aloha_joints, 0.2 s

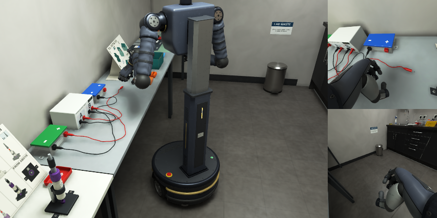R joints -8 16 -23 113 -40 -92 132, 437 -292 104, 61 -8 -79, -12 -99 1, 13, tips 17 27 106, 17 67 107, 6 43 74, -10 40 66, -22 39 59. L joints -25 22 -6 135 -11 -98 109, 317 308 113, 28 -22 -94, -4 -98 22, 13, tips 17 -27 106, 17 -67 107, 6 -43 74, -10 -40 66, -22 -39 60. Torso joints 817. Base. Camera -1361 915 885, 76 -41 -50, -48 -88 -2
[-0.445, 0.381, -0.101, 2.348, -0.190, -1.712, 1.903, 0.14, 0.017, -0.027, 0.106, 0.017, -0.067, 0.107, 0.006, -0.043, 0.074, -0.010, -0.040, 0.066, -0.022, -0.039, 0.060, -0.144, 0.282, -0.399, 1.977, -0.693, -1.607, 2.298, 0.13, 0.017, 0.027, 0.106, 0.017, 0.067, 0.107, 0.006, 0.043, 0.074, -0.010, 0.040, 0.066, -0.022, 0.039, 0.059, 0.817, 0.000, 0.000, 0.000]

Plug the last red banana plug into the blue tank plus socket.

[-0.448, 0.472, -0.180, 2.319, -0.202, -1.532, 1.842, 0.14, 0.017, -0.027, 0.106, 0.017, -0.068, 0.107, 0.006, -0.043, 0.074, -0.010, -0.040, 0.066, -0.021, -0.039, 0.060, -0.144, 0.282, -0.400, 1.977, -0.693, -1.607, 2.298, 0.13, 0.018, 0.027, 0.106, 0.017, 0.067, 0.107, 0.006, 0.043, 0.074, -0.010, 0.041, 0.066, -0.022, 0.039, 0.059, 0.817, 0.000, 0.000, 0.000]
